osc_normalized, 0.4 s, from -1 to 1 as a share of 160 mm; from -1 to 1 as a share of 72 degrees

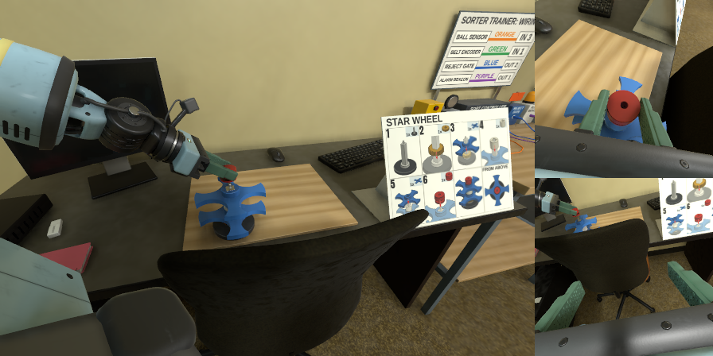R 405 -133 276, 43 79 -44, 88 -47 1, 110. L 467 426 181, 75 -26 -61, -35 -94 -2, 39. Base. Head 44 32. Camera 223 63 428, 61 59 -53, 70 -71 0

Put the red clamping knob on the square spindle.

[0.000, 0.000, 0.000, 0.000, 0.000, 0.000, -1.00, -0.004, -0.005, -0.060, -0.005, 0.005, -0.007, 0.48, 0.000, 0.000, 0.000, 0.000, 0.000]
